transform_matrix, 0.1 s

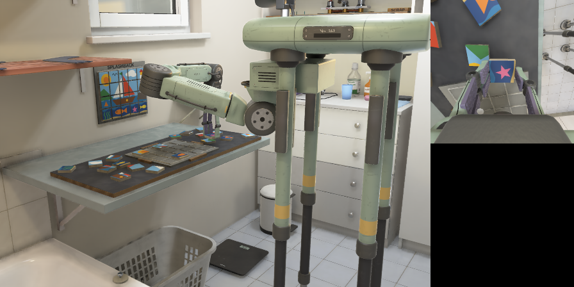R 546 -254 72, 1 -1 -100, -93 37 -1, 46. Base. Camera -276 1239 490, 46 -85 -26, -88 -47 -2
matrix: -0.371 -0.929 0.010 0.546 -0.929 0.371 -0.008 -0.254 0.004 -0.012 -1.000 0.072; gripper: 0.046
base: 0.000 0.000 0.000

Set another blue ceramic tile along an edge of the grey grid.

matrix: -0.279 -0.960 0.002 0.547 -0.960 0.279 0.002 -0.196 -0.003 -0.001 -1.000 0.072; gripper: 0.039
